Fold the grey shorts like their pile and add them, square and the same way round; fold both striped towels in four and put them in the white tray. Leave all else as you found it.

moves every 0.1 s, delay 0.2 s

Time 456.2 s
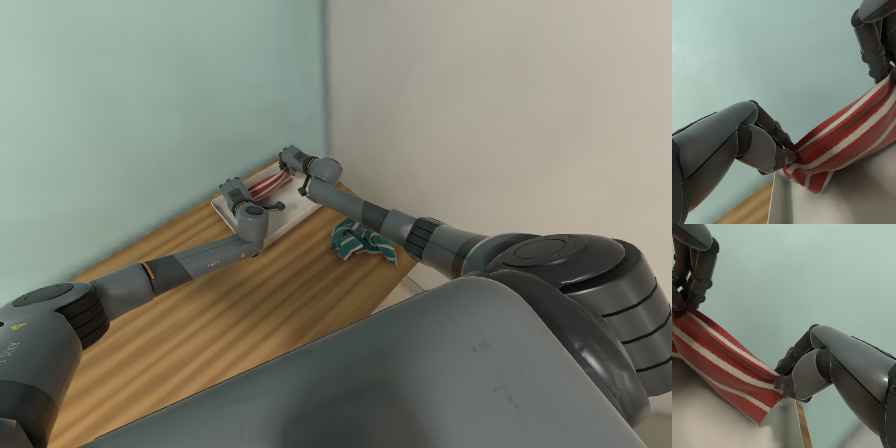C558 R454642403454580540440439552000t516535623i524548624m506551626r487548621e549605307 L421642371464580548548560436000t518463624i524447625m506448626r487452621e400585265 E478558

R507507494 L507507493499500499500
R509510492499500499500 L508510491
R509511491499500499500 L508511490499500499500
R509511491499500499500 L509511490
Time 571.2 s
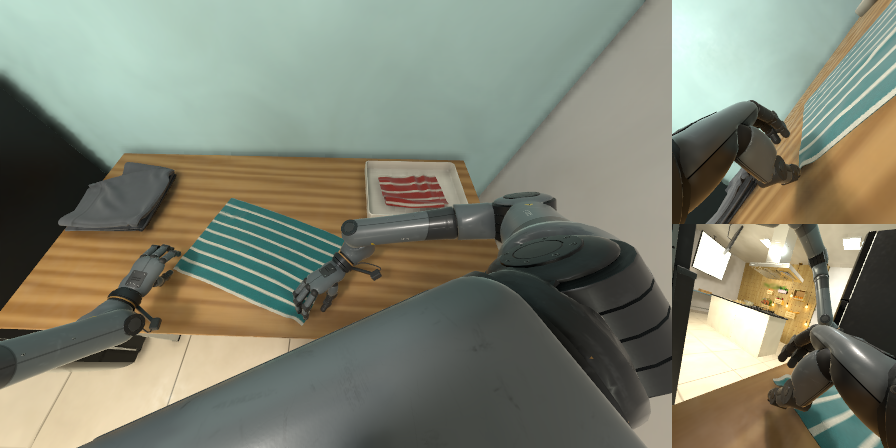C558 R485659285471577443421447468045t517516624i526577625m506577624r485577621e587587309 L374660318487581558473553420045t517484624i526423625m506423624r485423621e373555230 E478558

R508488495 L492487495
R507488496 L494487496
R504489497 L496490497
R502494499 L498494499
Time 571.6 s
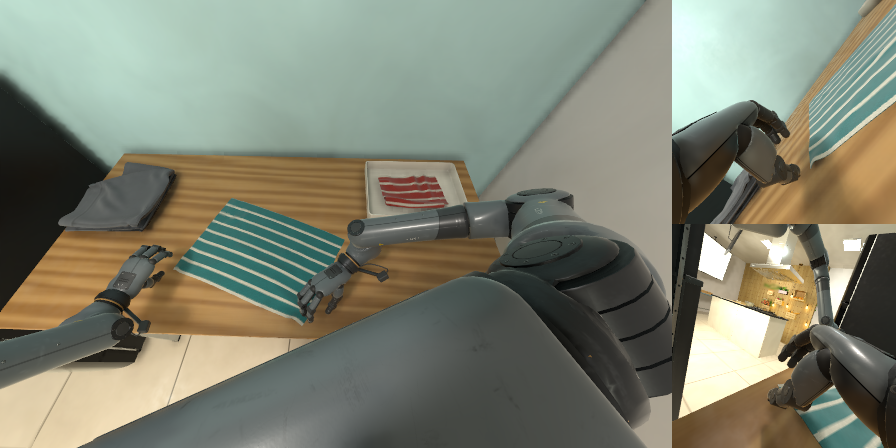C558 R489655282471577443421447468045t517516624i526577625m506577624r485577621e591583308 L370656315487581558473553420045t517484624i526423625m506423624r485423621e372552228 E478558

hold
R500500500
hold
hold
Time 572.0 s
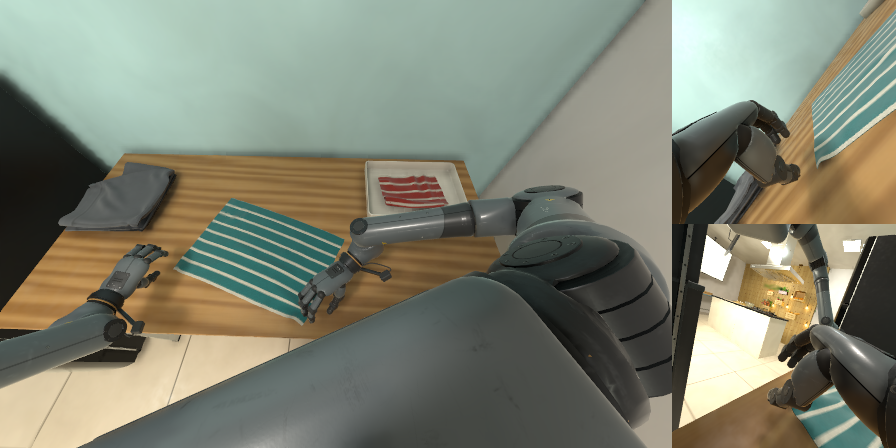C558 R490653282471577443421447468045t517516624i526577625m506577624r485577621e593581308 L370654315487581558473553420045t517484624i526423625m506423624r485423621e372550226 E478558

Le500504492
Le500509485
Le501510480
L499500499e501512482
Le502511483
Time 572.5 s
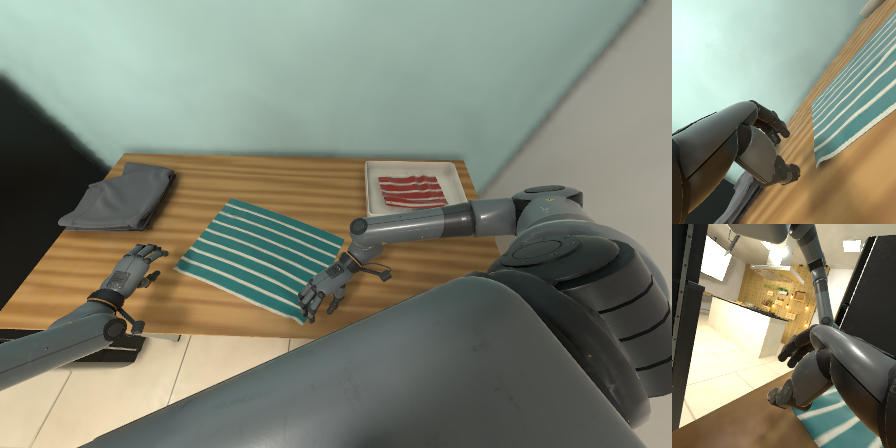C558 R490653282472577443421447468045t517516624i526577625m506577624r485577621e593581308 L370653315487581558473553420045t517484624i526423625m506423624r485423621e372553221 E478558

L501500500500500500500e503512482
Le503510484
Le504513483
L500500500500500500500e505514482
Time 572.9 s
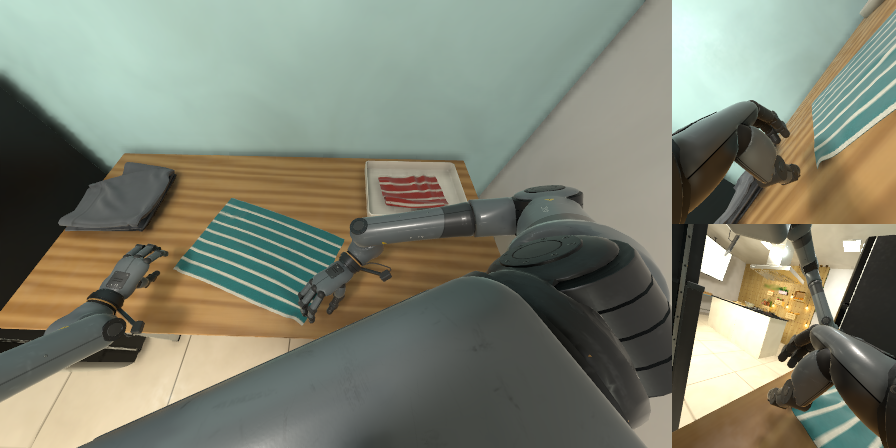C558 R490653282471577443421447468045t517516624i526577625m506577624r485577621e593581308 L369654315487581558473553420045t517484624i526423625m506423624r485423621e373557215 E478558

Le505513485
Le506514485
Le507516484
L500500499e508517484
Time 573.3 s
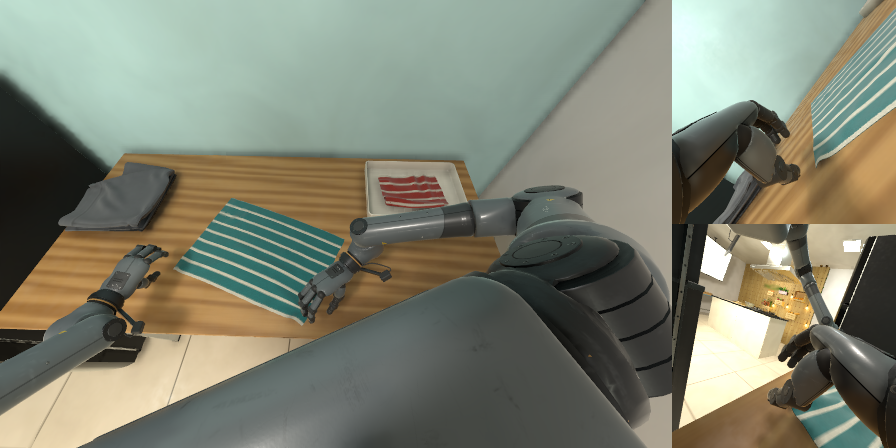C558 R490653282472577443421447468045t517516624i526577625m506577624r485577621e593581308 L370654315487581557473553419045t517484624i526423625m506423624r485423621e375562208 E478558

Le509518485
Le511519485
Le511519487
Le511518489
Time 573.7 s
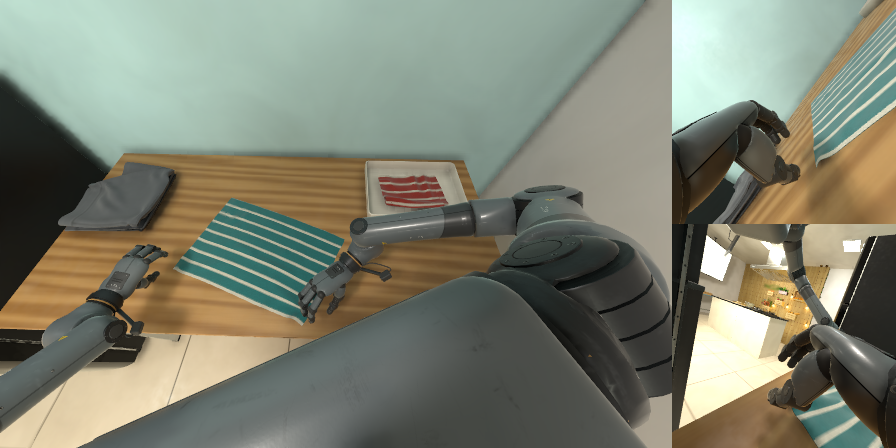C558 R490653282472577443421447468045t517516624i526577625m506577624r485577621e593581308 L369653315487581558473553420045t517484624i526423625m506423624r485423621e380572200 E478558

L500501499e511517490
Le510516493
L501501500e510514494
Le509513495
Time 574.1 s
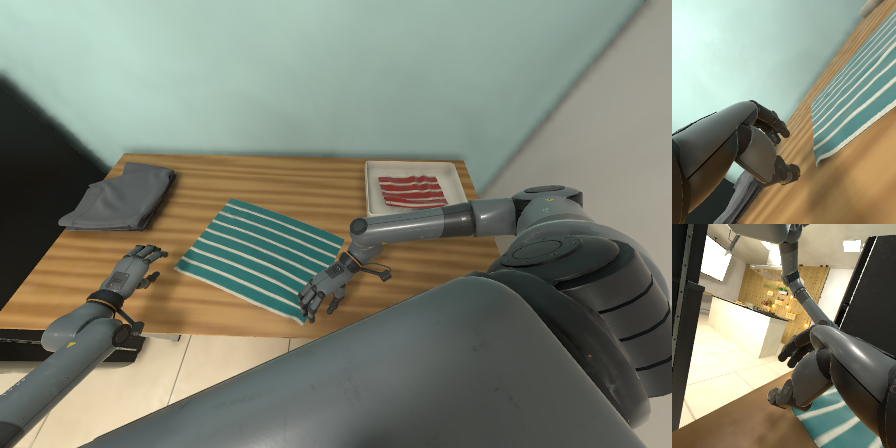C558 R490653282472577443421447468045t517516624i526577625m506577624r485577621e593581308 L369653315487581558473553420045t517484624i526423625m506423624r485423621e384579195 E478558

L501500500e509512495
Le509512496
Rt500499500i500501500m500501500r500501500 Lt500501500i500499500m500499500r500499500e508511497
R499499502500501500500t500494500i501506500m500506500r499506500 L502500500499499499500t500506500i501494500m500494500r499494500
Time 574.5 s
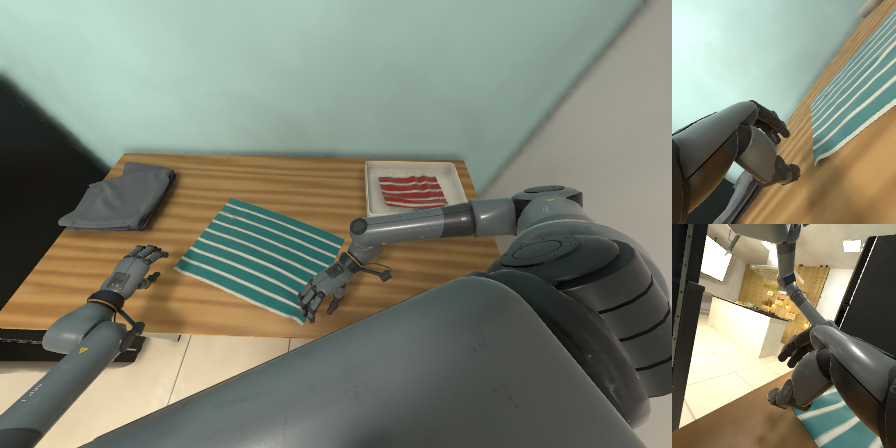C558 R490653282472577443421447468045t517516624i526577625m506577624r485577621e593581308 L369653315486580558473553420045t517484624i526423625m506423624r485423621e387583194 E478558

R498497504501502500500 L503499499499498499500
R496496509502503499500 L507496499499495499500
R494495514502505498500e499491507 L511495498497493499500
R492493518503507497500e499487509 L514493497496491498500
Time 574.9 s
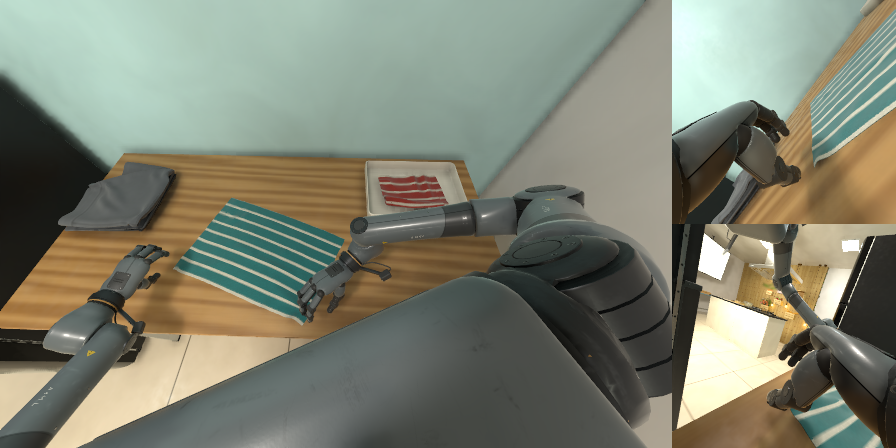C558 R489652283471577444421448469053t517512624i527581625m506582624r484581621e593581308 L370653315486581557475553419053t517488624i527419625m506418624r484418621e390586192 E478558

R489492522505508496500e499487508 L517492497496489497500
R487492525505509495500 L519493497495487497500
R487492527505509495500 L521493496494486497500e546533494
R487493528506510495500 L521493496494485497500e548530499
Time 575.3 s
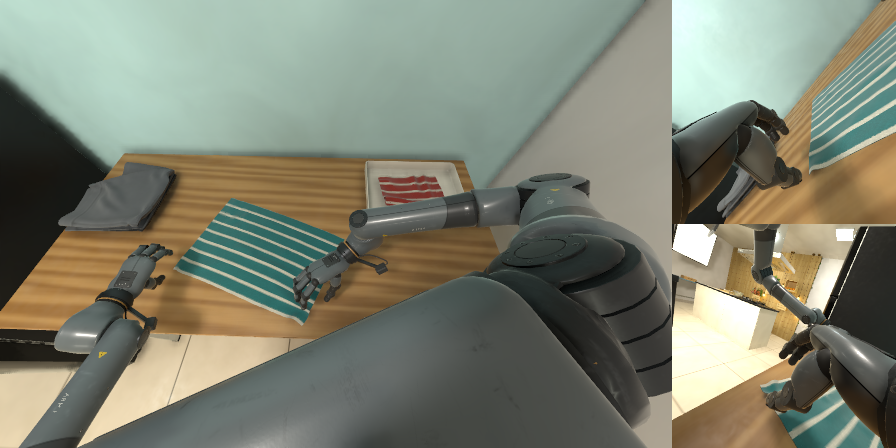C558 R485649292469582452415454476056t517510624i527583625m506583624r484583621e592575313 L377650313481585549490548413056t517489624i527417625m506417624r484417621e406599185 E478558

R486494529506510495500 L521494497494485497500e549527505
R485495530506510495500 L522495496494485497500
R485497530506511495500 L523496496494485497500
R485498529506511494500e480472522 L523497497494486497500
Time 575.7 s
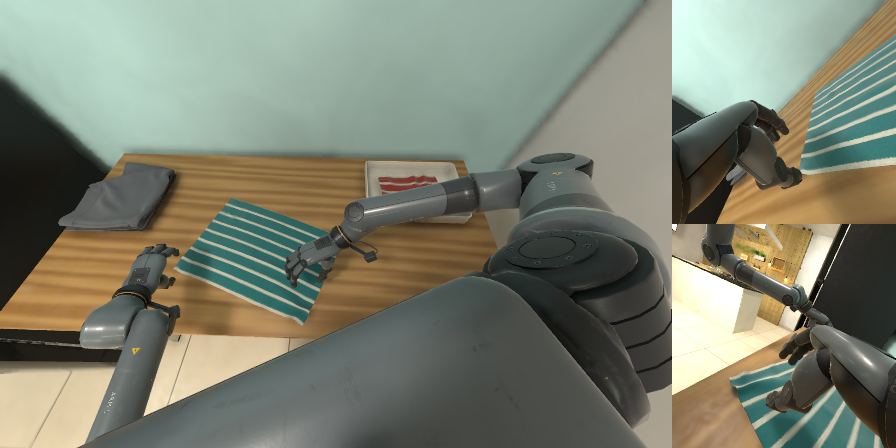C558 R479647304470587462409461484056t517510624i527583625m506583624r484583621e590570317 L384648311476590538510541409056t517489624i527417625m506417624r484417621e422609186 E478558

R485498529506510494500e472463526 L523498497494486496500e536511514
R486498525505508496500e484484513 L519499497495487496500e523506510
R489499521504507497500e502512496 L514500498496490497500e514503506
R492500518503506497500 L513500498497492497500e509502505
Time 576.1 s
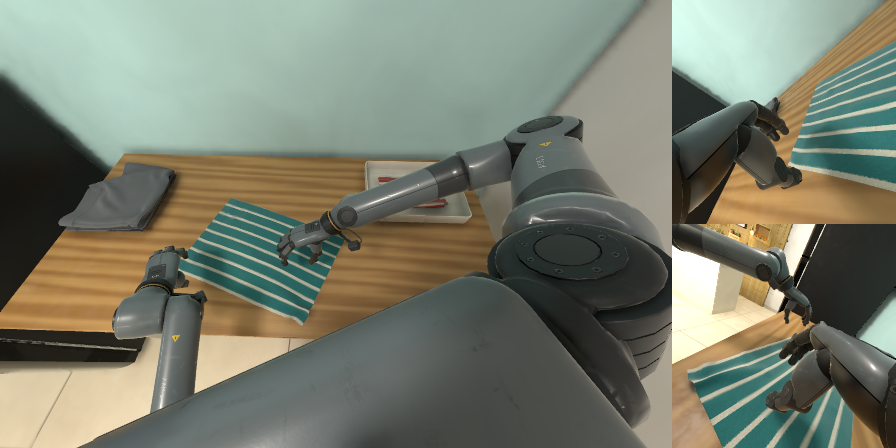C558 R471645319472593476404471497056t517510624i527583625m506583624r484583621e580558327 L395646308475594522536530412056t517489624i527417625m506417624r484417621e443616192 E478558

R492501520503506496500 L515500497498492497500e508501503
R487504527504507495500 L519502496498489496500e511501502
R483506533504509494500 L522504495498486494500e512501503
R481507536504510493500 L524506494498486493500e510501504
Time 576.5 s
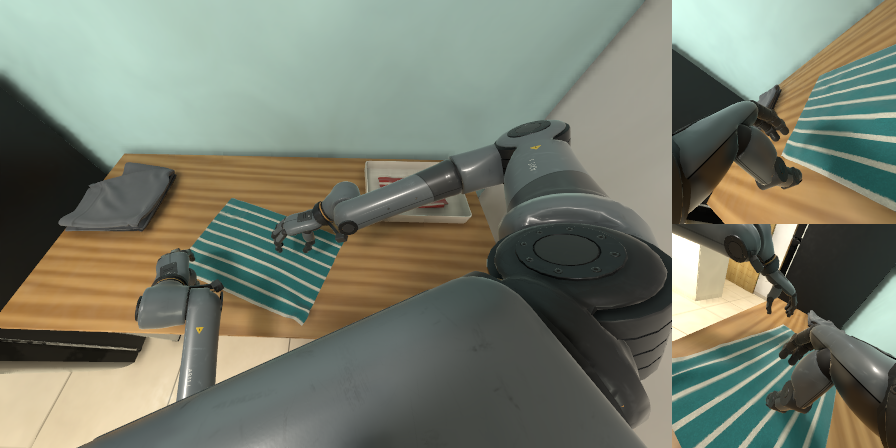C558 R468645327475595481403476504056t517510624i527583625m506583624r484583621e580564326 L400646307476596516547525416056t517489624i527417625m506417624r484417621e446617193 E478558

R481508536504509493500 L524507494497486493500e508501504
R482509534504509493500 L523507494497485493500e506501506
R483510533504509493500 L522508495498485493500e504502506
R485511529504509493500 L519509496498486493500e503502507
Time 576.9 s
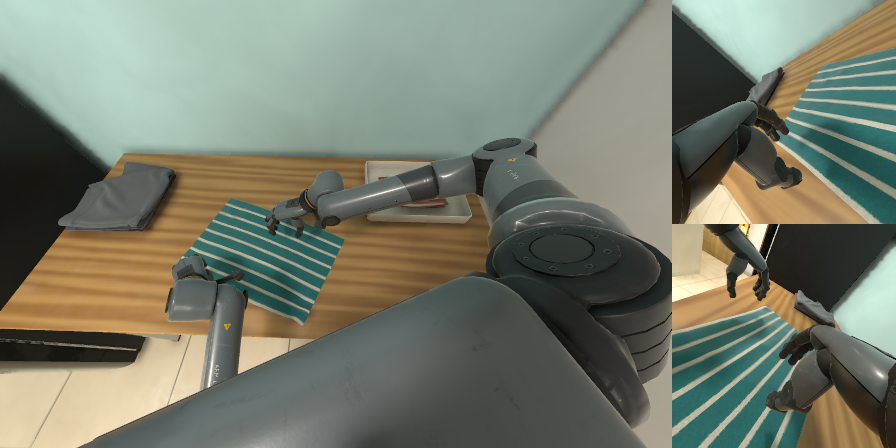C558 R459649344484598490403486518056t517510624i527583625m506583624r484583621e570573327 L412649304485599507569516429056t517489624i527417625m506417624r484417621e452617195 E478558

R487510525504509494500 L517509496497486494500e501502509
R490510520504508495500 L513509497498487495500e497502508
R493511515503507495500 L510509498499489495500e494503507
R495511511502505496500 L507510498499492496500e494502504
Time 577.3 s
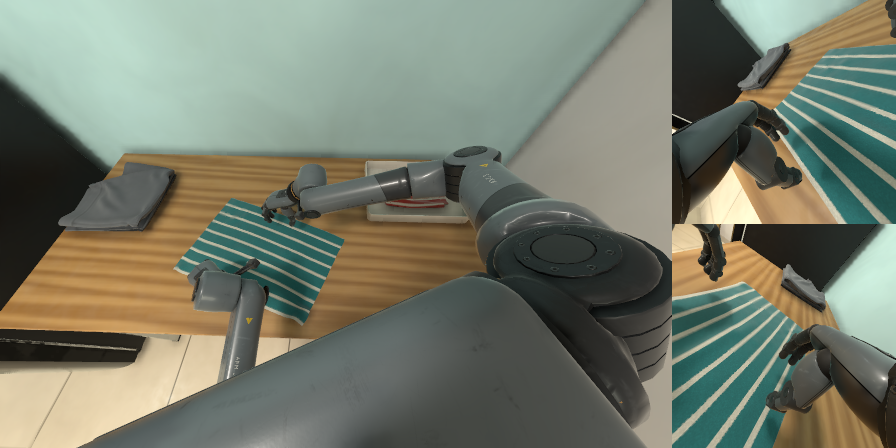C558 R454653357493600496405495530056t517510624i527583625m506583624r484583621e560578327 L421653301494600501584506446056t517489624i527417625m506417624r484417621e452618198 E478558

R496510509502504497500 L506510498499494498500e496501503
R497509506502503498500 L504510499500495498500e496501502
R498508503501503499500 L502508500500496498500e494501502
R499505502 L501505499500497499500e492500501
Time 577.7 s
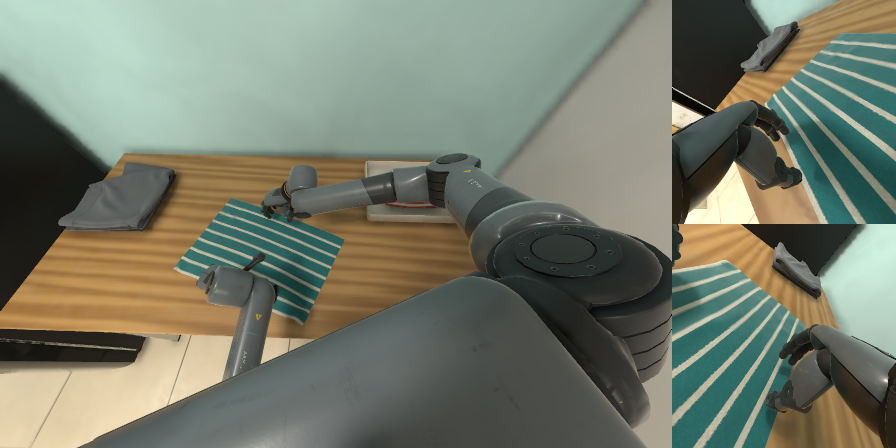C558 R452658361499600499407499538056t517510624i527583625m506583624r484583621e555581327 L424658301498600500590501457056t517489624i527417625m506417624r484417621e450618200 E478558

R500503501 L500503500e493500500
R500502500500500499500 L500501500e496501500
Le498500500
hold
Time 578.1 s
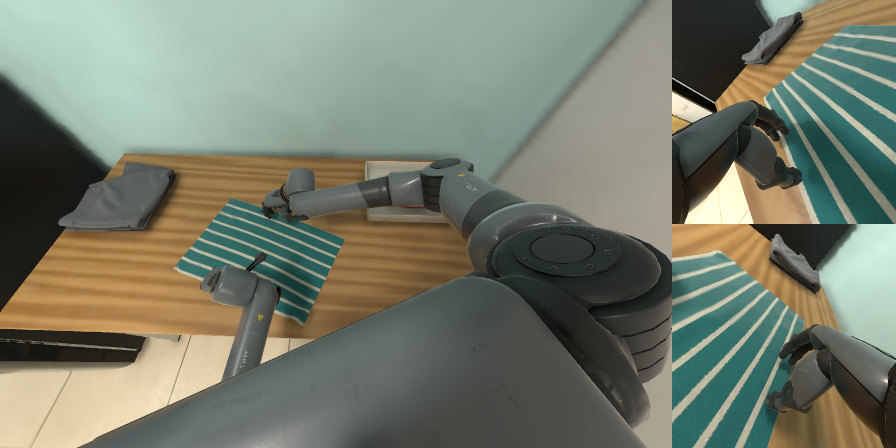C558 R451660362500600500408500540056t517510624i527583625m506583624r484583621e554582326 L424660301500600500592500460056t517489624i527417625m506417624r484417621e447619200 E478558

hold
R501502502 L501502501e496501501
R502505504 L501505501e492501502
R502507505 L500507502e490500502
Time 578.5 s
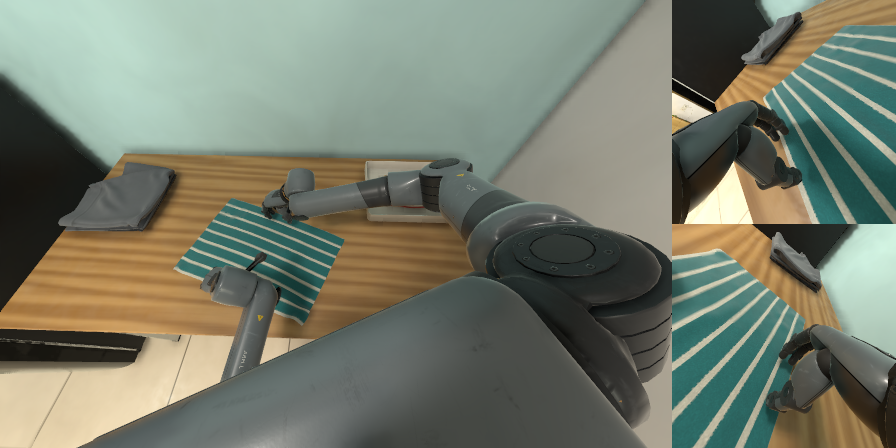C558 R451660362500600500408500540056t517510624i527583625m506583624r484583621e554582326 L424660300500600500592500460056t517489624i527417625m506417624r484417621e447619200 E478558

R502508505 L500507502e490500502
R502508504 L501507501e490500502
R501507502 L501506500e490500501
R500505501 L500505500e494499500
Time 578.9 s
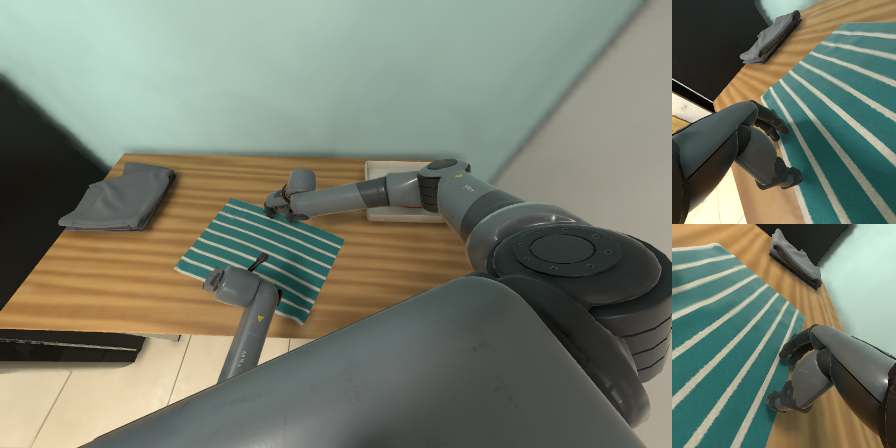C558 R452663365500600500408501540056t517510624i527583625m506583624r484583621e553583326 L425663301500600500592500460056t517489624i527417625m506417624r484417621e442619201 E478558

R500505500 L499505500
R500504500 L500504500
R501504500m500500501
L500502500
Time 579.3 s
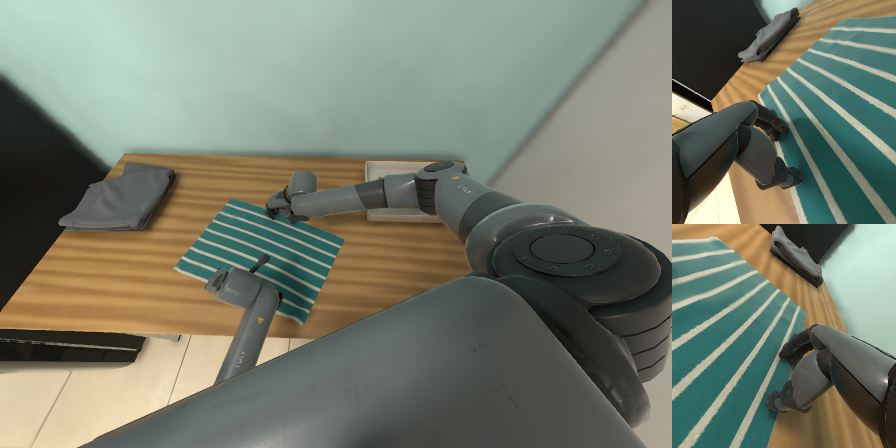C558 R452665365500600500408500540056t517510624i527583625m506583624r484583621e552584326 L425665301500600500592500460056t517489624i527417625m506417624r484417621e440619201 E478558

hold
Rm500501501
Rt500501500
R501504500500500500500 Lm500500501
R501504500500500501500 L500503500500500501500
R502504500500500502500 L500503500501500502500
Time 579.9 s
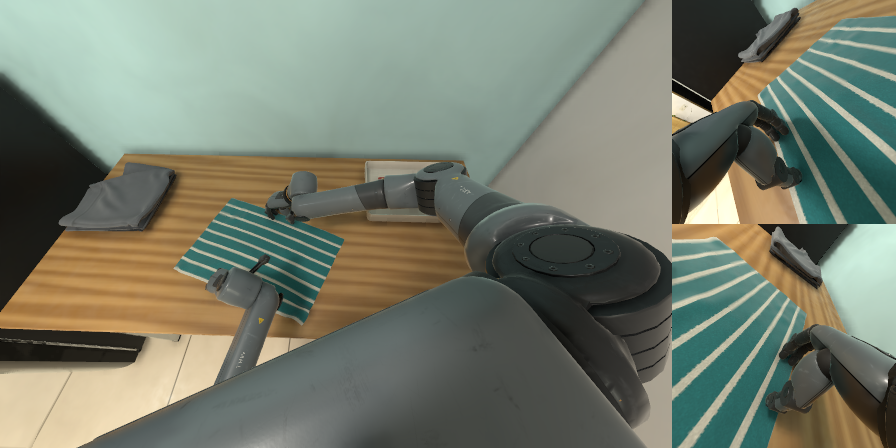C558 R452665366499600501408499539056t517510624i527583625m506582624r484583621e552584326 L425665302500600500592501460056t517490623i527417625m506417624r484417621e440619201 E478558

hold
R501504500m500501500 L500504500
Rt500501500
hold
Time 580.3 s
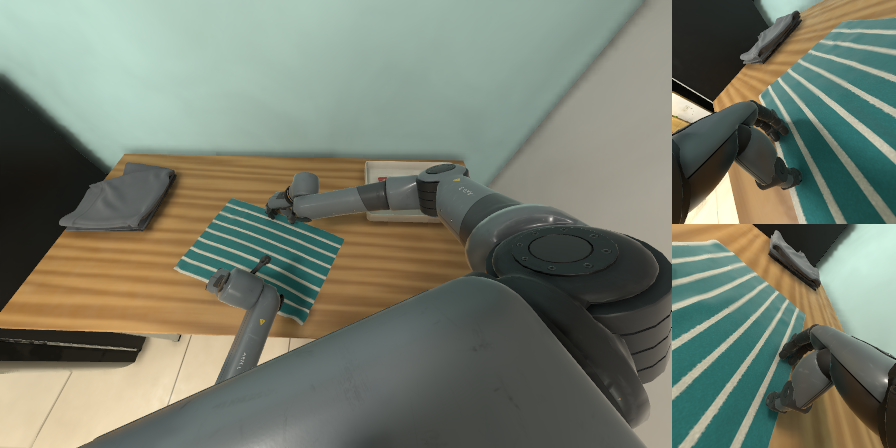C558 R452665365498600501408498539056t517510624i527583625m506583625r484583621e552585325 L425665302498600501592502460056t517490623i527417625m506417625r484417621e440619201 E478558

Rt500503500i500497500m500497500r500497500 Lt500497500i500503500m500503499r500503500
Rt500505500i500495500m500495500r500495500 Lt500495500i500505500m500506499r500505500
Rm500495500
Ri500495500m500494500r500495500 Lt500495500i500505500m500505500r500505500
Rt500505500i500495500m500494500r500495500 Lt500495500i500505500m500504500r500505500
Ri500495500m500494500r500495500 Li500505500m500504500r500505500
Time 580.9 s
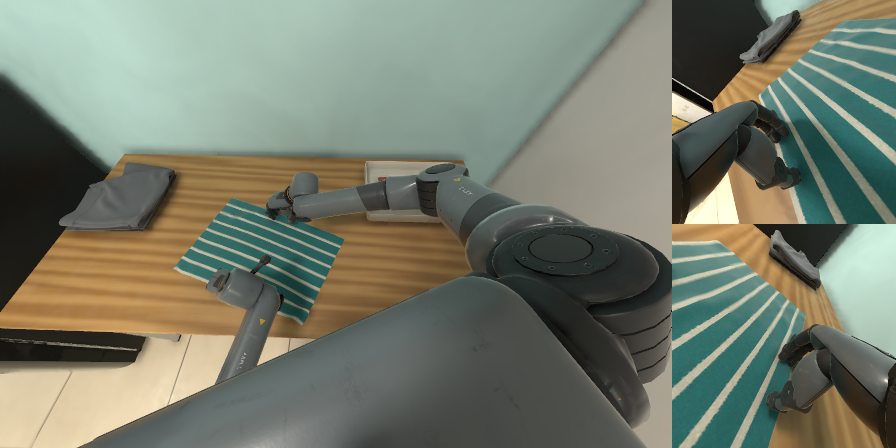C558 R452665365498600501408498539051t516511623i526579625m506580625r485579621e552585325 L425665302498600501592502460051t516489623i526421625m506422624r485421621e440619201 E478558

Rt501500500i500495500m500494500r500495500 Lt500495500i500505500m500504500r500505500
Ri500495500m500494500r500495500 Lt501495500i500505500m500504500r500505500
Ri500495500m500494500r500495500 Lt501494500i500505500m500504500r500505500
Ri500495500m500494500r500495500 L499504500500500501500i500505500m500504500r500505500
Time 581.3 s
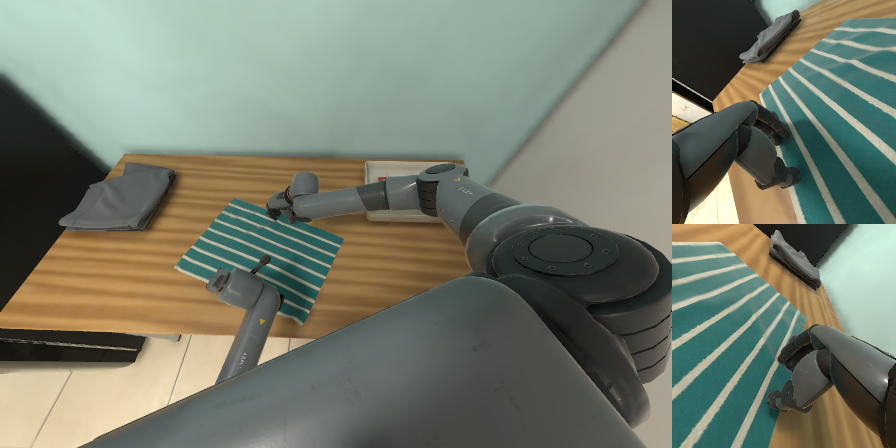C558 R452665365498600501408498539044t516513623i526573625m506573625r485573621e552585325 L425665302498600501592502460045t516488623i526427625m506426624r485426621e440619201 E478558

Ri500495500m500494500r500495500 Lt501494500i499505500m500504500r500505500
Ri500495500m500494500r500495500 Lt501494500i499505500m500504500r500505500
Ri499495500m500494500r500495500 Lt501494500i499506500m500504500r500505500
Ri499495500m500494500r500495500 Lt501494500i499506499m500504500r500505500
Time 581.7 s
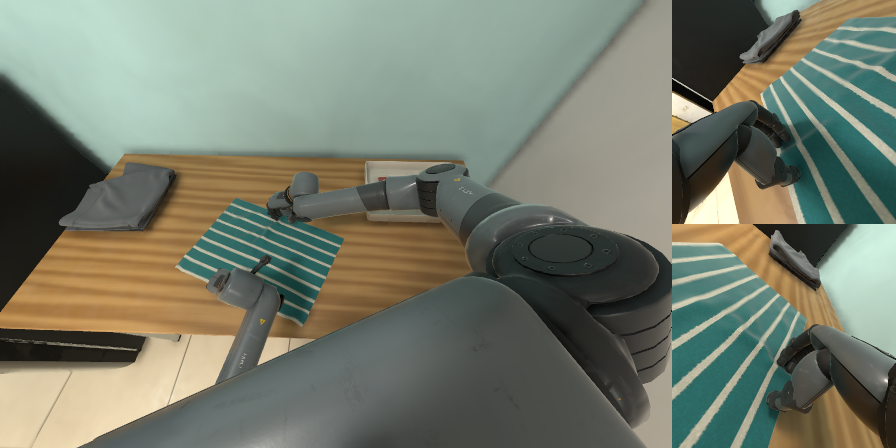C558 R452665366498600501408497539037t517512623i525567625m506565625r486566621e552585325 L425665302498600501592502460037t516485623i525433625m506432624r486433621e440619201 E478558

Ri499495500m500494500r500495500 Lt501493500i499506499m500504500r500505500
R501504500500501500500i499494500m500494500r500495500 Li499506500m500504500r500505500
Ri499494500m500494500r500495500 Lt500493500m500504500r500505500
R500504500500500500500i499494500m500494500r500495500 L499504500t500493500i500504500m500504500r500505500
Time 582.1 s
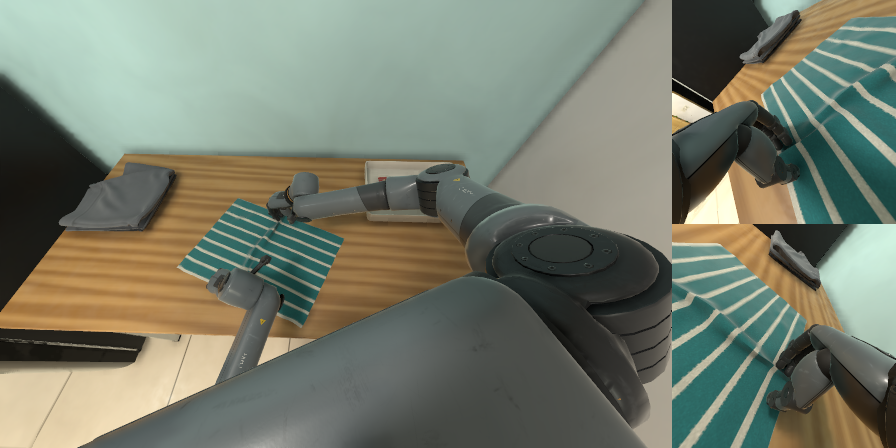C558 R452665366498600501408497539031t517512623i525561625m506558625r486560621e552585325 L425665302498600501592502460028t516483624i525440624m506437624r486439621e440619201 E478558

Ri499494500m500494500r500495500 Lt501492500i499506500m500504500r500505500
Ri499494499m500494499r500495500 Lt501492500m500504500r500505500
Ri499493499m500495500r500495500 Lt501491500i499505500m500504500r500505500
Rt501515499i500495498m500498499r501494500 Lt501491500i499506499m500504500r500505500
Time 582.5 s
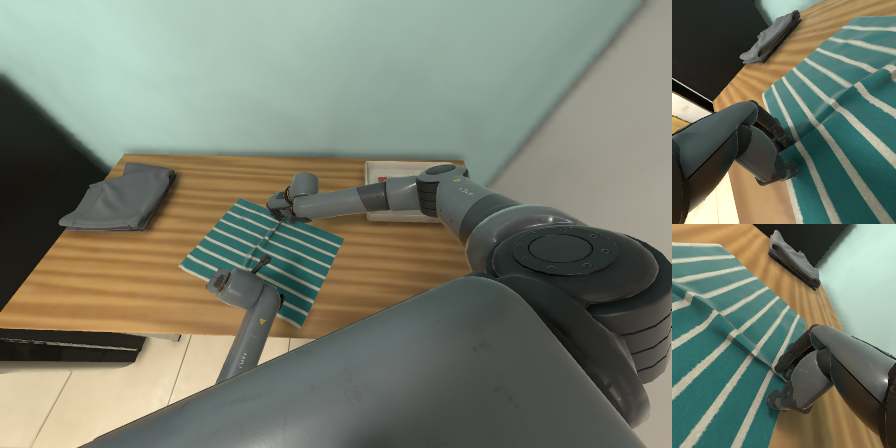C558 R452665366498600501408497540024t517512623i524554625m506551625r487555621e552585325 L425665302498600501592502460018t516478624i524445625m506441624r487445621e440619201 E478558

Rt502531495i499488495m500495497 Lt501492500m500505500r500505500
Rt504545487i498480490m500490494 Lt501491499i500504499m500505500
Rt505541484i498480489m500489494 Lt501496499m500505500
Rt504534485i498480489 Lm500505500
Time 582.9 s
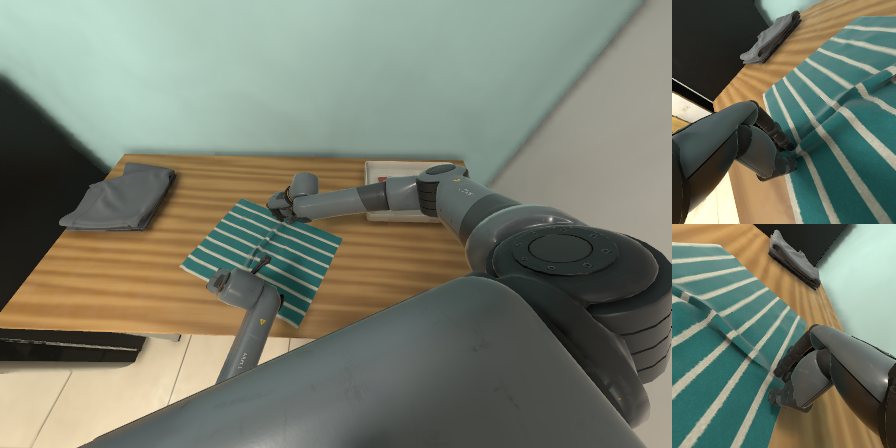C558 R452665365498600501408498540008t517522623i523546623m506547624r487549621e552585325 L425665302498600501592502460009t516473624i524450625m506446624r487450621e440619201 E478558

Rt504535484 Lt501490498i500504498m500501499
Rt504535484 Lt503474492i499513495m500504497
Rt505537483 Lt505461483i498520490m500507495
Lt506460480i498523488m500510494
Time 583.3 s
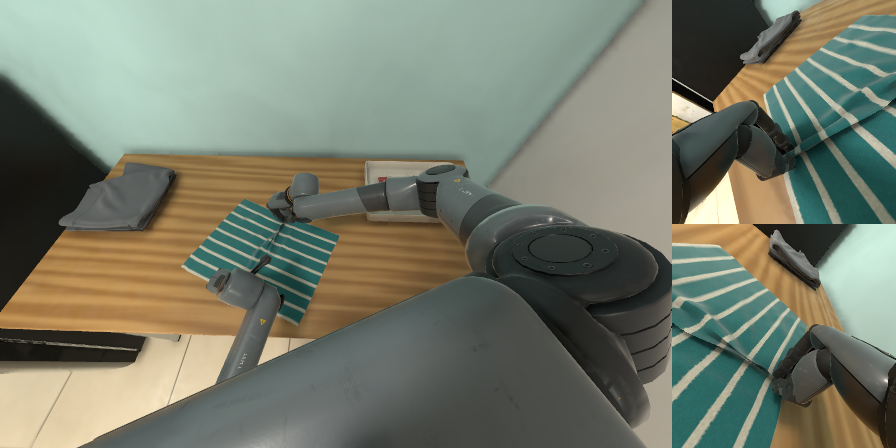C558 R452665365497600501408497540000t517530622i523544623m506544623r487548621e552585325 L425665302498600501592502460002t516469624i524452624m506450624r487452621e440619201 E478558

Li498524487
Lt507460479i498524487m500511494
Lm500512494
Lt507460479
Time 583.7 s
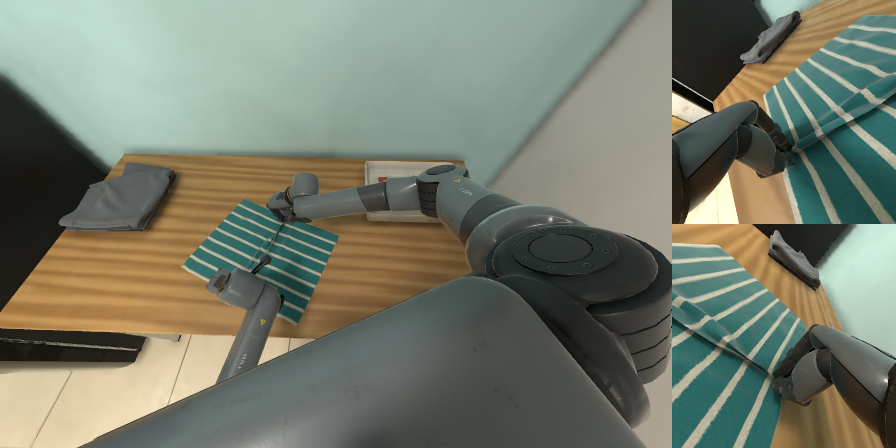C558 R452665365497600501408497540000t517531622i523544623m506544623r487548621e553585325 L425665302498600502592503460000t516466623i524451624m506450624r487452621e440619201 E478558

Lt507459479
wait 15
R501501501 L499501500
R501498501 L499498500
R500493500 L500493500
R500487500 L500487500
R500482500 L501482500
R500478500 L501479500
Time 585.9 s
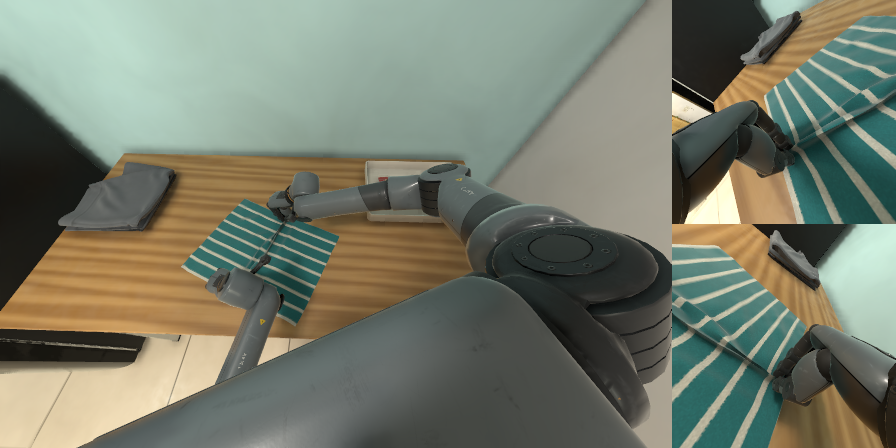C558 R453664365498600501408498540000t517531622i523545623m506544623r487548621e554584325 L425664301498600501592503460000t516466623i524451625m506450624r487452621e441618200 E478558

R500476499 L500477500
R500476499 L499475501e498501505
R499476500 L500475501
R500475501 L500475500
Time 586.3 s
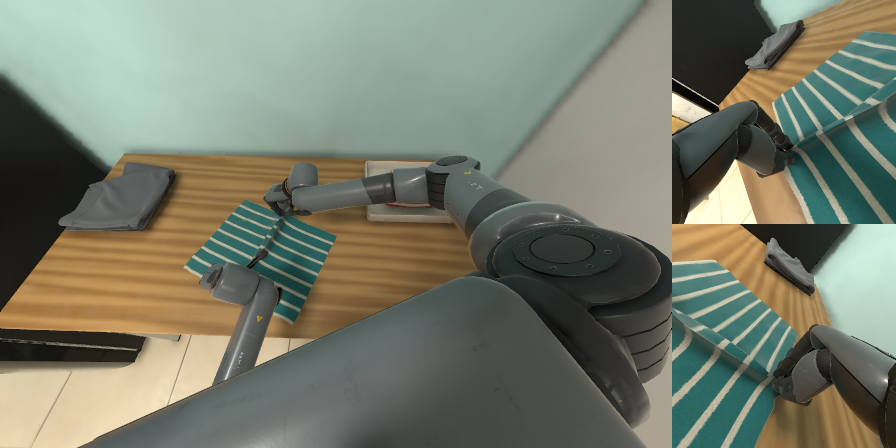C558 R452655365497600501408497540000t517531622i523545623m506544623r487548621e557580327 L425655301498600501592503460000t516466623i524451625m506450624r487452621e441619201 E478558

R500475500e505485506 L500476500
R501476500e504485506 L500476501e492501509
R500476500500502500500e505489504 L500476502500501501500e489501509
R501475500501504501500 L498476502500503501500e492501508
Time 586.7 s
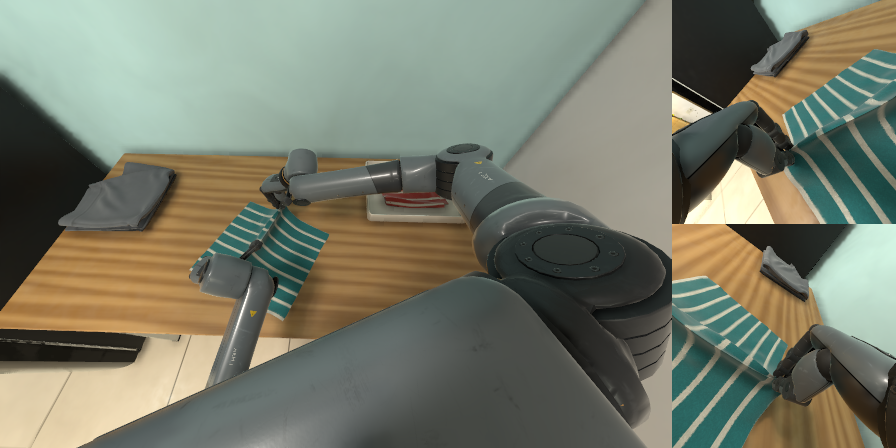C558 R452644365497600501408497540000t517531622i523545623m506544623r487548621e559575329 L425644301498600501592503460000t516466623i524451625m506450624r487452621e441619204 E478558

R503476500501505502500 L497475504500505501500
R506476501501506502500 L496475506501506502500
R508476501501506501500 L494476509501507502500
R509475502501506502500 L493476510501507502500
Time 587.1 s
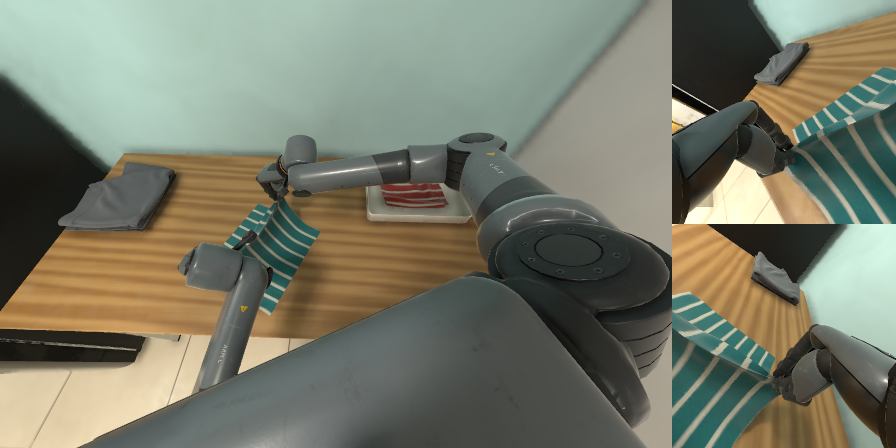C558 R453631365495600503411495545000t517531622i523545623m506544623r487548621e564570330 L424631303496600502589505455000t516466623i524451625m506450624r487452621e437620209 E478558

R509477503501507502500 L493477512501506502500
R510479503501507502500 L494478513501506502500
R511481502501507502500 L496480513502507502500
R513482502501508502500 L498482514502508502500
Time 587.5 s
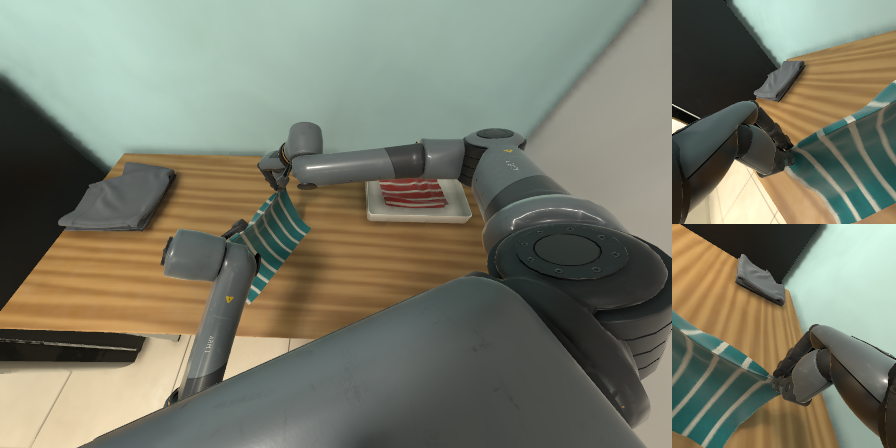C558 R457622366493600505416492553000t517531622i523545623m506544623r487548621e568568329 L421622307493600504585508447000t516466623i524451625m506450624r487452621e434620214 E478558

R514483502502510502500 L500483516502510502500e487497513
R516484503503512502500 L500484519503512503500
R519485504503513502500 L500485522504513503500
R521486504503513502500e516495494 L501485525504513502500
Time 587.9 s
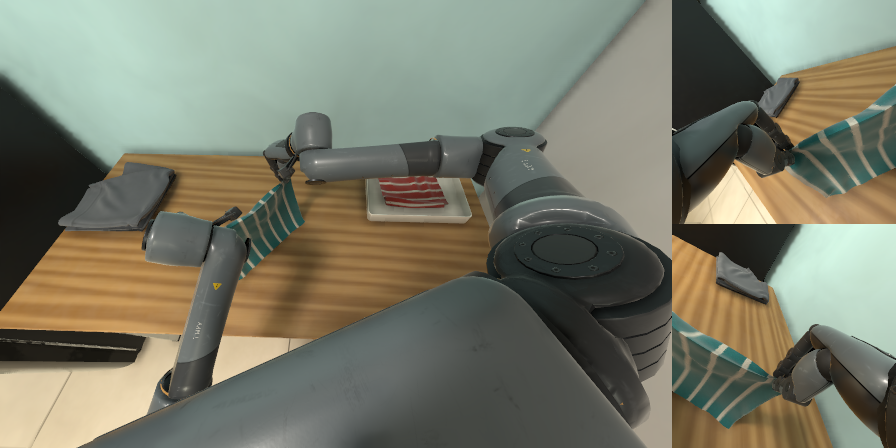C558 R463613367490599509425487565000t517531622i523545623m506544623r487548621e576567327 L420613315490599509575513435000t516465623i524451625m506450624r487452621e428619222 E478558

R523486504503513502500t505536483 L502486528504514502500
R523487504503513502500 L502487529503514502500
R523489503504514502500 L502488530503513502500
R522490502504513502500 L502490531504513503500m500512493
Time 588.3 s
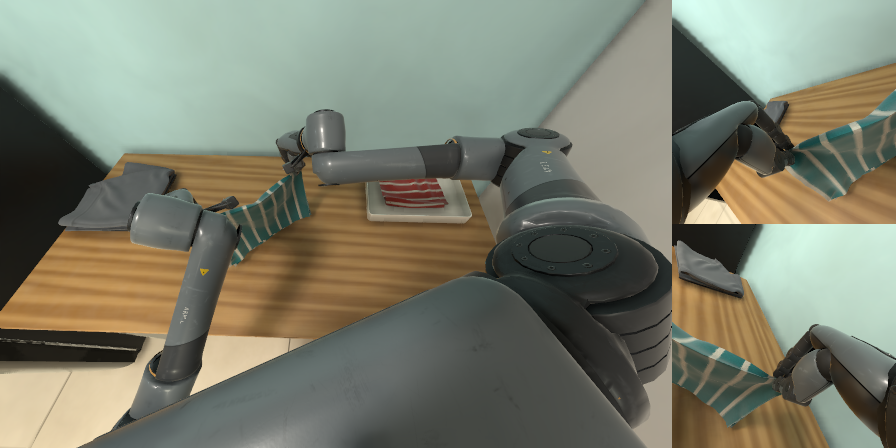C558 R471607369489598515438481576000t517531622i523545623m506544623r487548621e581565325 L421607325489598515562518424000t516465623i524450625m506450624r487452621e425617228 E478558

R521492502503513502500 L501492531505513503500
R519494501503513502500 L501493530504513502500
R516497500503513502500 L502496529504514501500
R515498500504514501500 L502498529505514501500
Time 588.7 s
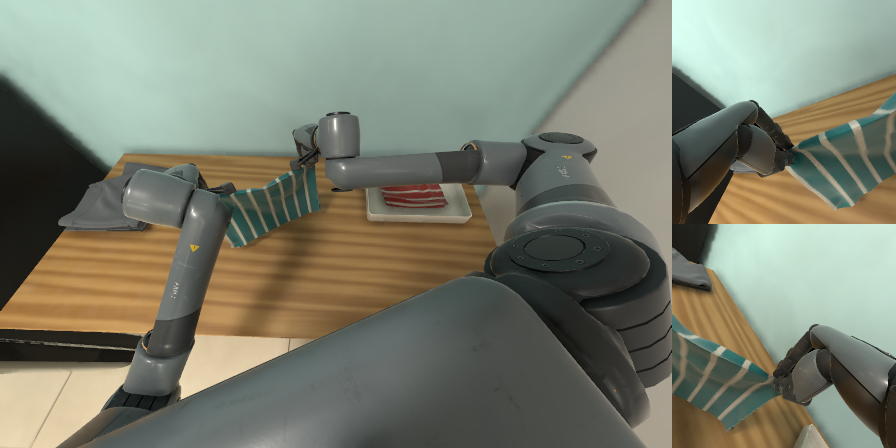C558 R481602370489597523456475586000t517532622i523545623m506544623r487548621e587565321 L422603339489597522544525414000t516465623i524450625m506450624r487452621e421614236 E478558

R514498499504514500500e499503500 L503499528505513500500
R513499498504514499500e498504501 L505499528504513500500
R512499499504514499500e494506502 L507499528504514500500
R512499498504513500500 L508499529505514499500
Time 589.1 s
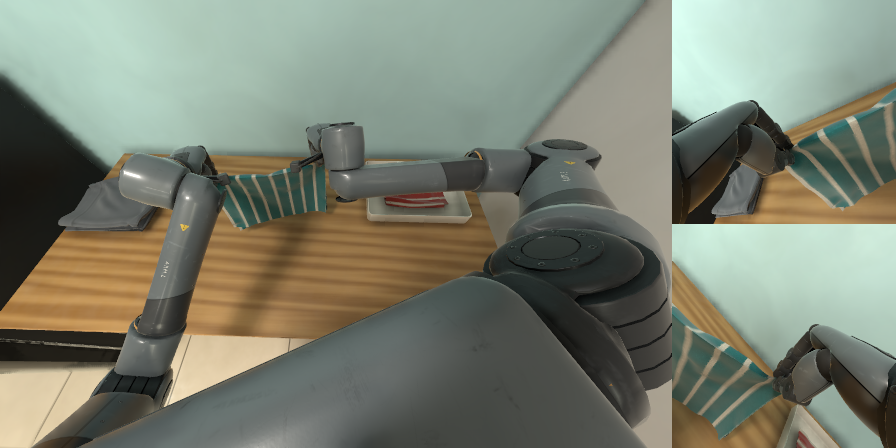C558 R489601370492595530475469592000t517532622i523545623m506545623r487548621e589566319 L423601352493595530525530408000t516465623i524450625m506450624r487452621e417611242 E478558

R512499498504513500500 L509500529505513499500
R511499498504513499500 L510500528505513500500
R509499499504513499500 L511500527504513500500
R509500499503513500500 L511500527504512500500
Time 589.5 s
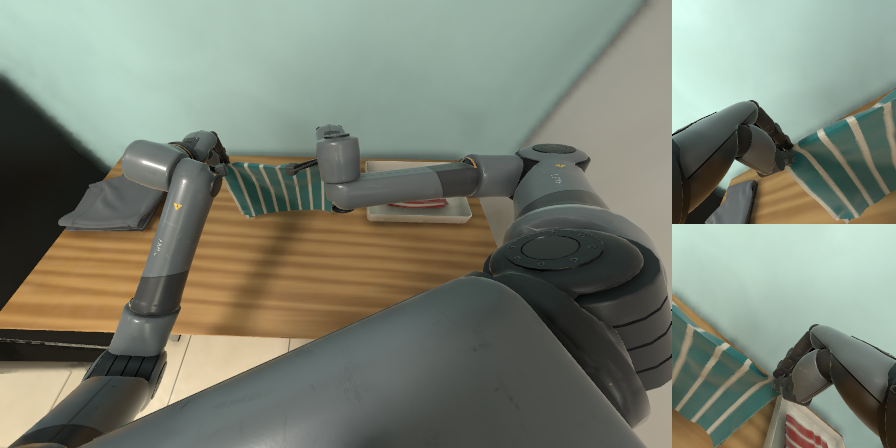C558 R495600369500593537497463593000t517532622i523545623m506545623r487548621e586570320 L428600367501593537503537407000t516465623i524450625m506450624r487452621e414607250 E478558

R508500499503512500500 L511500525504512500500
R507500499503511499500 L511500523504511500500
R506499499503510499500 L510501522503510499500
R505500498503509500500 L510501520503509499500
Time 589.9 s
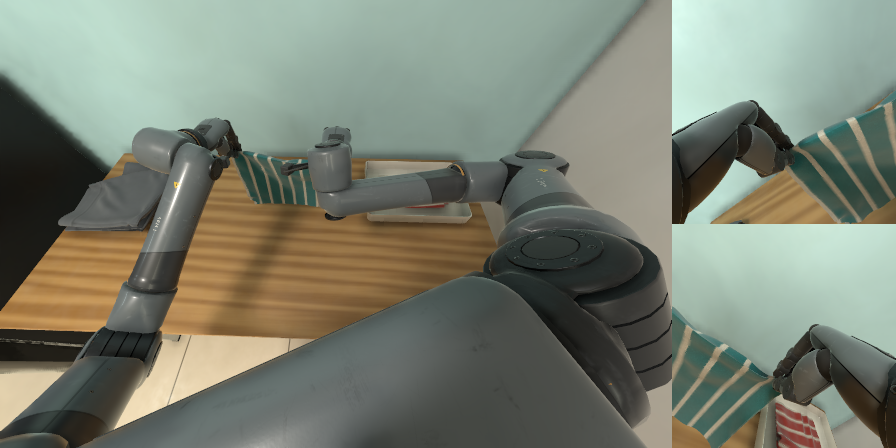C558 R499600369507591541512459590000t517532622i523545623m506545623r487548621e583573320 L432600377507591541488541410000t516465623i524450625m506450624r487452621e413603255 E478558

R504500499502508500500e493502503 L509501517503508500500
R503500499502507500500 L508501515502507500500
R503499499502505500500 L506500512502505500500
R502500499501504500500 L505500509502504500500
